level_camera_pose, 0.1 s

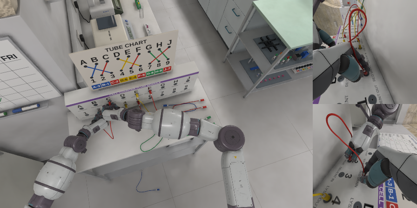R -267 962 462, -29 51 81, -95 -5 -31, 0, tips 23 43 153, 24 71 155, 9 55 78. L -346 1054 440, -22 50 84, -96 6 -29, 0, tips 7 -58 147, 33 -60 153, 9 -56 79. Base. Camera 2002, 0 90 44, 100 0 0
R433740365471551581405495469000t500500500i500500500m500500500 L414763360478550584404506471000t500500500i500500500m500500500 B500500500

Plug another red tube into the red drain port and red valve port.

R433741367471551581405495469000t499523492i504475490 L413764361478550584404506471000t517489497i496516492
